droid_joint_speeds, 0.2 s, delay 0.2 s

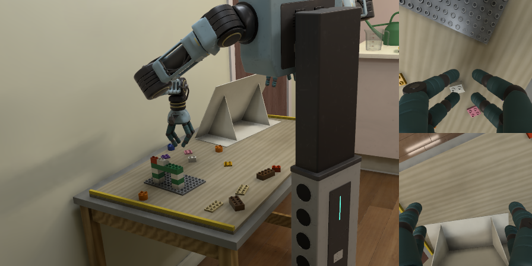R joints 71 82 -84 131 79 -82 -41, 353 -298 1048, 0 0 -100, 0 100 0, 112, tips 19 -66 131, 19 66 131, -19 66 131, -19 -66 131. L joints 48 36 -77 88 -123 77 87, 452 162 877, 0 1 -100, 81 58 0, 16, tips 19 16 131, 19 -16 131, -19 -16 131, -19 16 131. Torso joints 850. Base. Camera -916 1060 1465, 77 -55 -32, -60 -79 -7

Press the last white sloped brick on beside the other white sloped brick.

[0.00, 0.00, 0.00, 0.01, 0.00, 0.00, 0.01, 0.00, 0.000, 0.000, 0.000, 0.000, 0.000, 0.000, 0.000, 0.000, 0.000, 0.000, 0.000, 0.000, -0.04, -0.43, 0.02, -0.61, -0.10, -0.15, 0.31, 0.86, 0.000, 0.000, 0.000, 0.000, 0.000, 0.000, 0.000, 0.000, 0.000, 0.000, 0.000, 0.000, 0.000, 0.000, 0.000, 0.00]
